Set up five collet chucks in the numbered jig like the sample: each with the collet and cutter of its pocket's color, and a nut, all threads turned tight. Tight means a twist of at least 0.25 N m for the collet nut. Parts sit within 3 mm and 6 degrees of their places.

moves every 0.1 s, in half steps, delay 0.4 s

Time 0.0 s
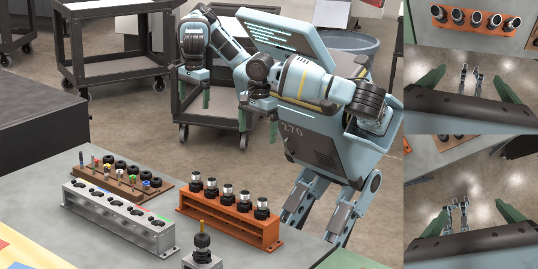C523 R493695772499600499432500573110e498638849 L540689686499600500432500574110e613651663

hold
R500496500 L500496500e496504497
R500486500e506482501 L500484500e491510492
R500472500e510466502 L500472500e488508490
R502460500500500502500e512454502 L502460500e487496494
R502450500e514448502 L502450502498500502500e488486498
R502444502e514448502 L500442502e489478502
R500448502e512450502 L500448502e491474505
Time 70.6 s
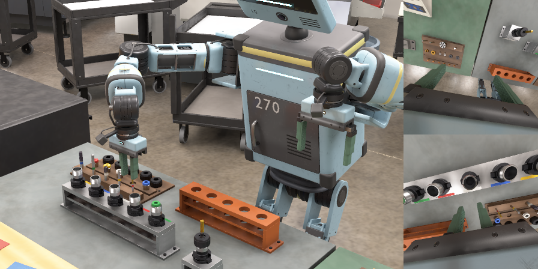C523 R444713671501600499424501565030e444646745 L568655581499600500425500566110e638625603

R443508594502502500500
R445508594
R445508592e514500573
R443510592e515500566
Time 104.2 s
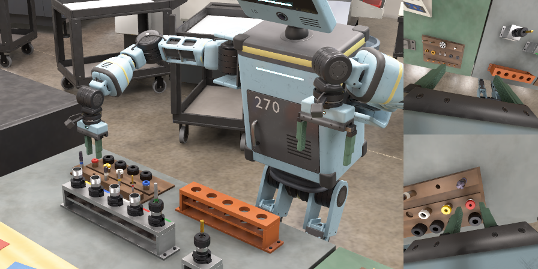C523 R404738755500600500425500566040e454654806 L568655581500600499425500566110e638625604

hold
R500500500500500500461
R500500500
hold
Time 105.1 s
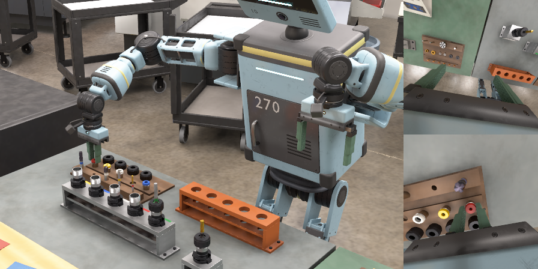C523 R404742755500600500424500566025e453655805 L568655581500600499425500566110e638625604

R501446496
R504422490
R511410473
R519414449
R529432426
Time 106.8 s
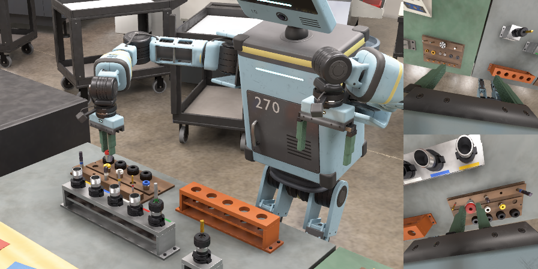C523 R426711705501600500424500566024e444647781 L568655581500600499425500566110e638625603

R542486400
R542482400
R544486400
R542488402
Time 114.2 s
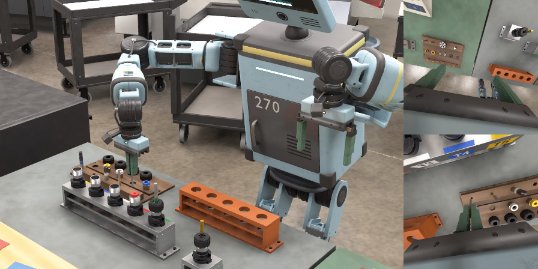C523 R444726699499600500425500566005e443650773 L568655581500600499425500566110e638625604

R511452413500500500500e513474415
R511450413
R512450411
R511454413
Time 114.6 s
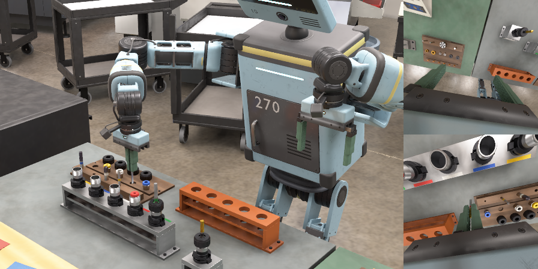C523 R446714683500600500425500566005e442646758 L568655580500600499425500566110e638625604

R511458417500500500500
R509466424
R507482446
R504496466
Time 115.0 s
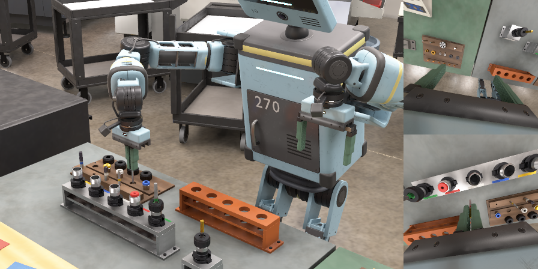C523 R448704664501600500425500566005e446642740 L568655581500600499425500566110e638625604

R503502484
hold
hold
hold
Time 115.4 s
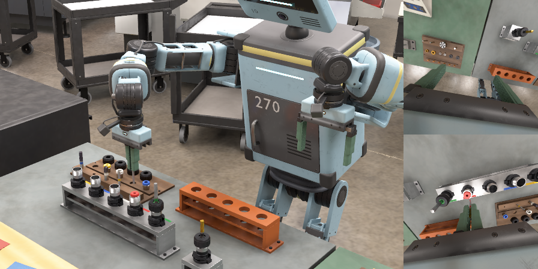C523 R451697648501600501425500566005e452640725 L568655580500600499425500566110e638625604

hold
R498512500
R500524500
R500530500e498508500
R500526500
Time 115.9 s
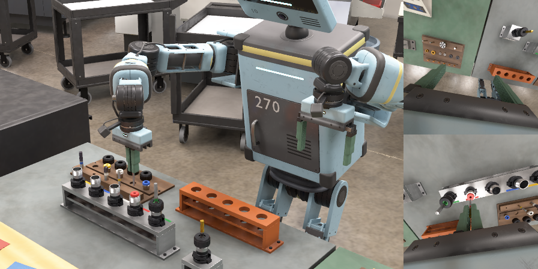C523 R451697646501600500425500566005e453640723 L568655581500600499425500566110e638625604

R502522500
R500516500
R500512502
hold
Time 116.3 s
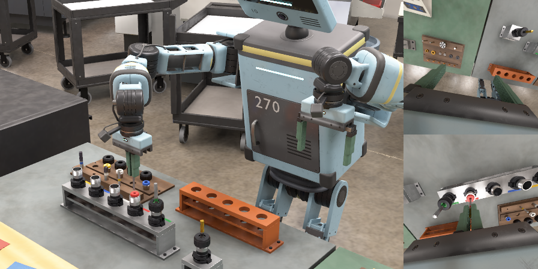C523 R451701646501600500425500566005e453642723 L568655580500600499425500566110e638625604

hold
hold
R500506500
R500516500
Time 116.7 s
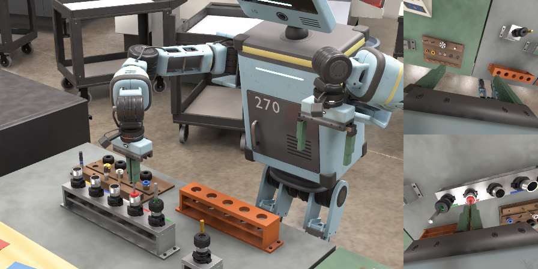C523 R451705646501600500425500566005e453643723 L568655581499600499425500566110e638625603

R500522500
R500522500
R500522500
R500520500500500500525
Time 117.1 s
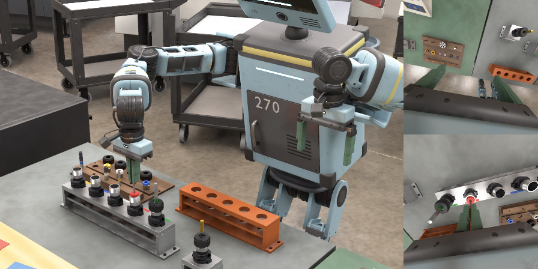C523 R451705647501600500425500566005e453644723 L568655581499600499425500566110e638625603

hold
hold
R500500500
hold
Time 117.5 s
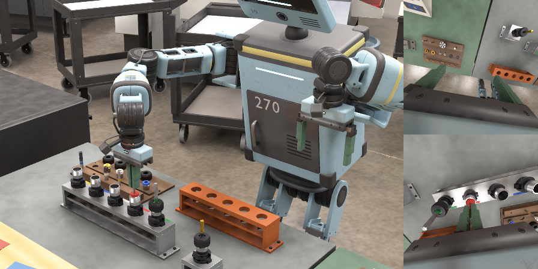C523 R451710647501600500425500566005e453646723 L568655581500600499425500566110e638625603

hold
R512498512
R523496528500498500500
R533494553500496500500e477484549
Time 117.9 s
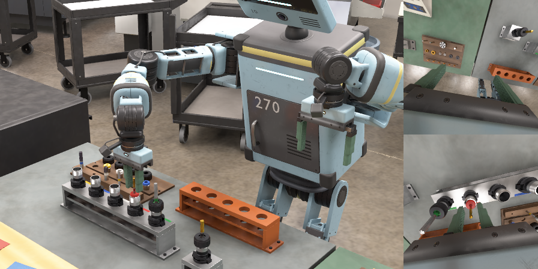C523 R451711647501600500425500566030e453647722 L568655581500600499425500566110e638625604

R536500575500492500523e472484568
R523512591500486498500e469494582
R509524601500480498500
R498532603500478498500
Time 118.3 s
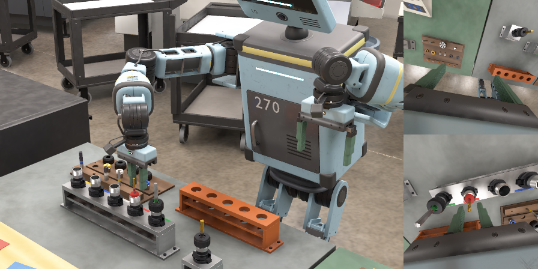C523 R454711651501600500424500565030e451646725 L568655580500600500425500566110e638625603

R492534602500476500500
R489534600500474500500
R489536600500474500500
R489538600502474500500e500510593
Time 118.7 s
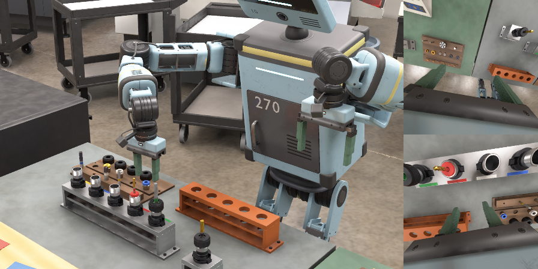C523 R458714670500600500417500556053e445645742 L568655580500600500425500566110e638625603

R489536600502474498500
R489534600500476498500
R491536600500476500500
R491536600500474500500
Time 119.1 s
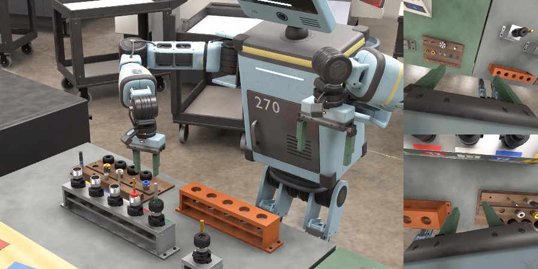C523 R456722692500600500408500539053e442649763 L568655581499600500425500566110e638625603

R489536598500476500500
R488538591500478500500
R492538582500480500500
R494532558502484500500
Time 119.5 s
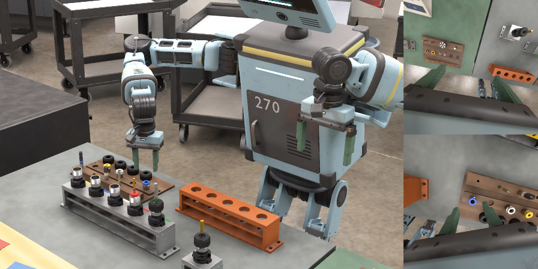C523 R453730713500600500402500521053e445651784 L568655581499600500425500566110e638625603

R496526534502490500500
R498516514
hold
hold
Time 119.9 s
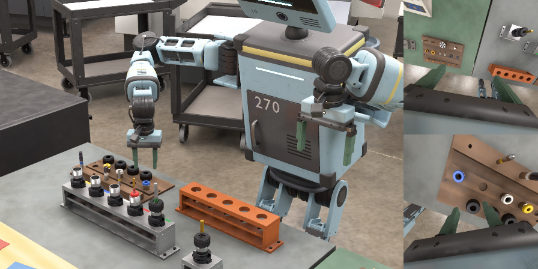C523 R451738732500600500400500505053e452654802 L568655581499600500425500566110e638625604

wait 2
R500510500
R500520502498500502500
R500526502
R500526500
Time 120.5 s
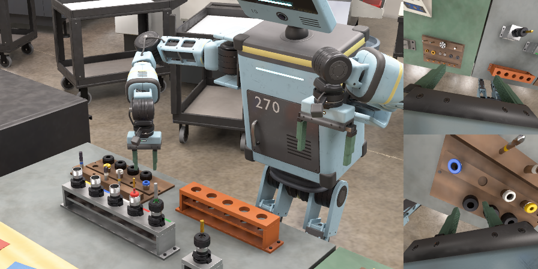C523 R451741735500600500400500502053e453655805 L568655581500600499425500566110e638625604

R500526500
R502522500
R502512500
R500504500
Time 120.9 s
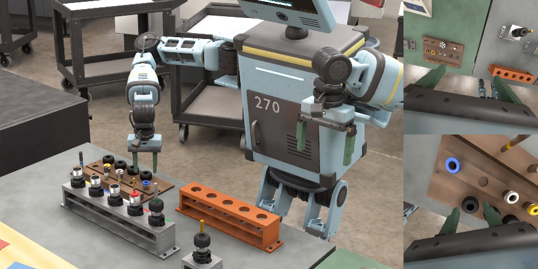C523 R450744735499600499400499502053e453655805 L568655580500600499425500566110e638625604

hold
R500500500500500500460
R500500500500500500460
R500500500500500500460
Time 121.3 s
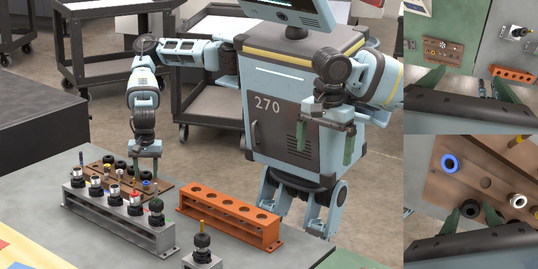C523 R451748735499600499400499502053e452656803 L568655580500600499425500566110e638625604

R500500500500500500490
R500490500500500500490
R500472498500500500490
R499456484500496500500
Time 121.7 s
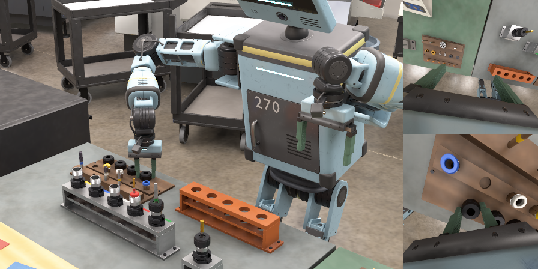C523 R451749735499600499400499502042e452656803 L568655581500600499425500566110e638625604

R499446461500486500500
R499440437500474500500e476482453
R498440416502466500500
R498440406502462500500
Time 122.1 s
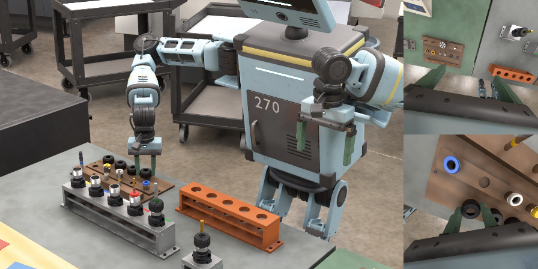C523 R451745735499600499400499502041e453656804 L568655581500600499425500566110e638625603

R500442405500462498500
R500444405500462498500
R499444404500460500500
R499442404500460500500
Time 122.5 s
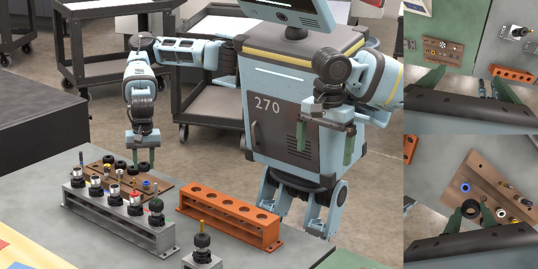C523 R451732720499600500402499482041e448653795 L568655581500600499425500566110e638626603

R499444404500462500500
R499444404498462500500
R498444406498462500500e505470412
R499442404500462500500
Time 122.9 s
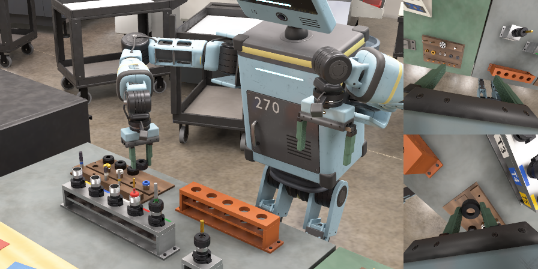C523 R451720700500600500411500454041e443648776 L568655581500600499425500566110e638625603

R500442405500462500500
R500446405500462500500
R499448404500462500500
R500454409498464500500
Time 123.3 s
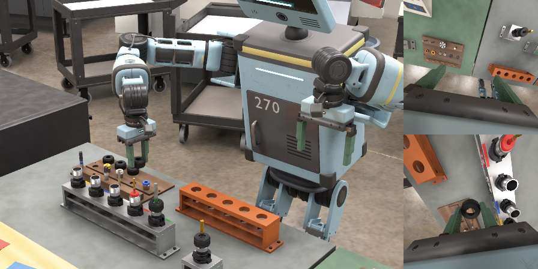C523 R450707679500600500428500430041e443643757 L568654581500600499425500566110e638625603

R501466415498466500500
R499488435500472502500e532496435
R499510459500482502500e521502459
R497518481
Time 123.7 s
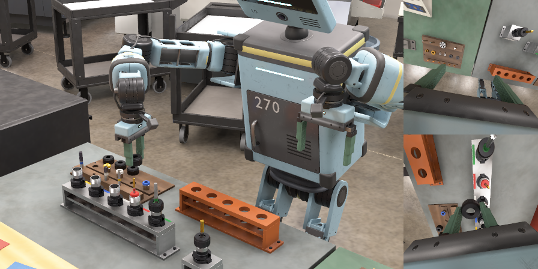C523 R451696659501600501451501413041e447638737 L568655580500600499425500566110e638625603

R499514496500498500500
hold
R500498500
hold
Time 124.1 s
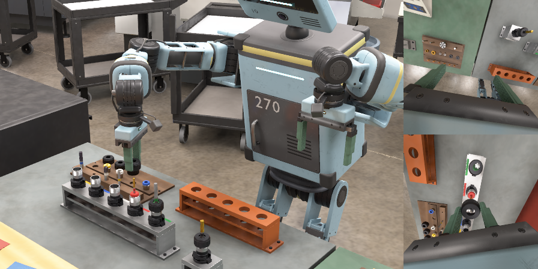C523 R451694646501600501467501406041e454638724 L568655580499600499425500566110e638625604

hold
hold
R500514500498500500500
R502530500
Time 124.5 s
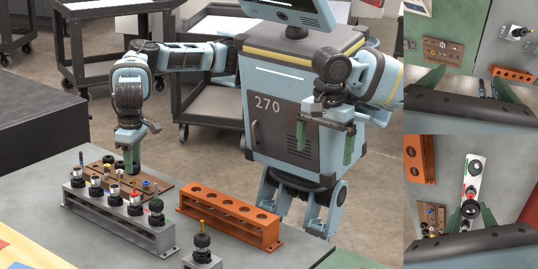C523 R451695646501600500467501406041e454639723 L568655581500600499425500566110e638625604

R502544500
R500550500
R500554500
R502552500
R502544500e498514498
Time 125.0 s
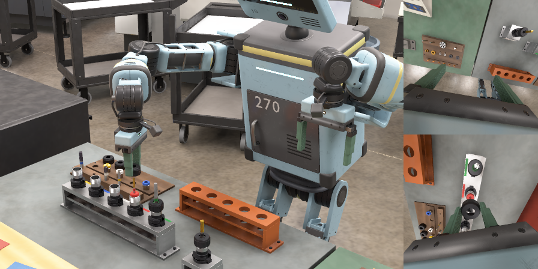C523 R451698646501600500467500406041e453640723 L568655581500600499425500566110e638625604

R500534500e500510498
R500526500
R500518500500506502500
R502514502500532500500
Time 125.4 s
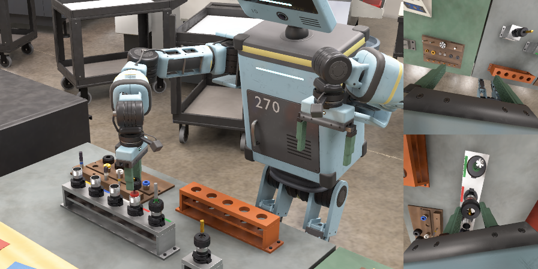C523 R451710646501600500467500406041e453646722 L568655580500600499425500566110e638625604

R500506500500560500500
R500504500500574500500e500496498
R500504500500578500500
R500504498500580500500
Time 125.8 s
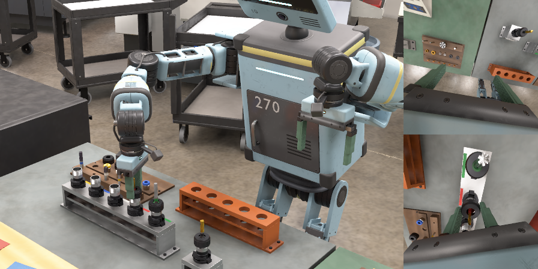C523 R451716646500600500465500406041e453649722 L568654581499600499425500566110e638625604

R500504498500574500500
R498502498500546500500
R498502498500518500500
hold
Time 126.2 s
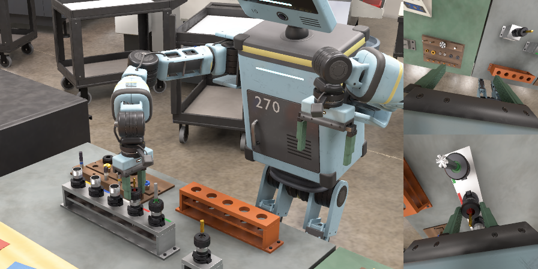C523 R451716646500600499425500434041e453648722 L568655581500600499425500566110e638625604

hold
R500504498500500500510
hold
hold
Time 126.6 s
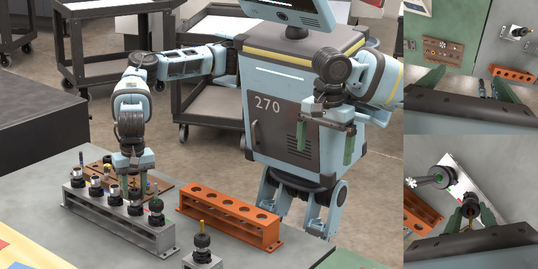C523 R451716646501600499407500464041e453648722 L568655581500600499425500566110e638625604

R498498500
hold
R496504499
R493508493
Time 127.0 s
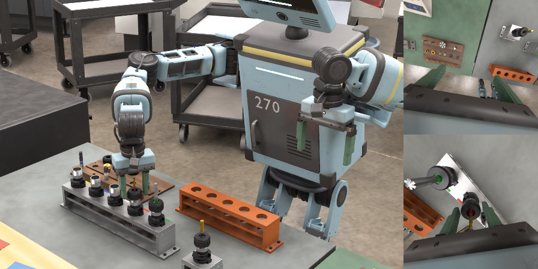C523 R451717646501600499407500464051e453649722 L568655581500600500425500566110e638625604

R498508477e515500474
R505502462
R493500458
R476500461
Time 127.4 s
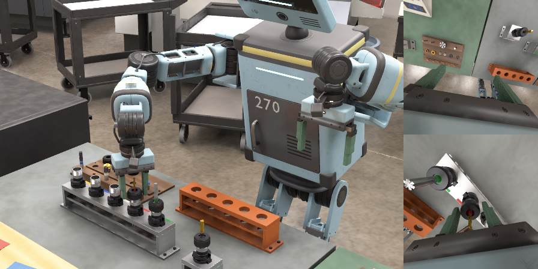C523 R450717646501600499407500464051e453649722 L568654581499600499425500566110e638625604

R460500473
R456502486
R459500505
R464500522
